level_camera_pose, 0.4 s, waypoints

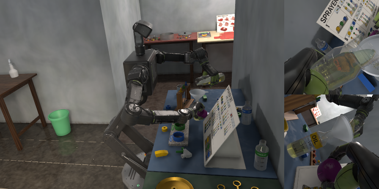R 282 736 1261, 67 68 31, 18 -55 82, 47, tips 16 16 124, 24 78 126, 7 78 125, -10 43 56, -22 42 51. L 375 633 1444, -6 100 -4, -60 0 80, 25, tips 15 -14 123, 23 -60 127, 6 -48 124, -12 -57 120, -27 -74 109. Base. Camera 1642, -5 41 91, 99 11 0
R571684565567568531518445582047t500500500i500500500m500500500r500500500l500500500 L594658611494600496440500580025t500500500i500500500m500500500r500500500l500500500 B500500500

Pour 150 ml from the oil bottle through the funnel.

R571684565567568531518445582033t504542486i497478495m499478493 L594658611494600496440500580009t504461491i495529488m500508496r500502499l500501500
